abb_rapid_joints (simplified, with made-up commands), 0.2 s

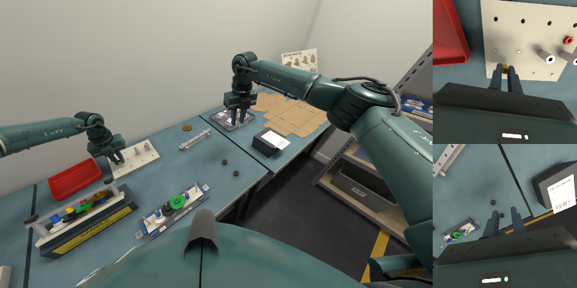R joints 90 19 -86 62 -92 94 -155, 584 -125 201, 0 0 -100, 30 -96 0, 26. L joints 88 50 -111 69 -83 68 -137, 537 386 52, 1 0 -100, 43 -90 1, 13. Torso joints 430. Base. Camera 111 -6 542, 71 -5 -70, -7 -100 0
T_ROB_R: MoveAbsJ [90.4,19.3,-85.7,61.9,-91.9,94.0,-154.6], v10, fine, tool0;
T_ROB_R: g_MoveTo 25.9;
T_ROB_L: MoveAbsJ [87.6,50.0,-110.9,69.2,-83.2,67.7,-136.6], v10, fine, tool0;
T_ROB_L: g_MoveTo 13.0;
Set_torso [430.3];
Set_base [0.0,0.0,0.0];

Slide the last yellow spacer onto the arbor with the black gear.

T_ROB_L: MoveAbsJ [91.6,54.2,-111.4,83.3,-86.6,69.7,-131.0], v300, fine, tool0;
T_ROB_L: g_MoveTo 0.0;
Set_base [-0.1,0.1,0.0];
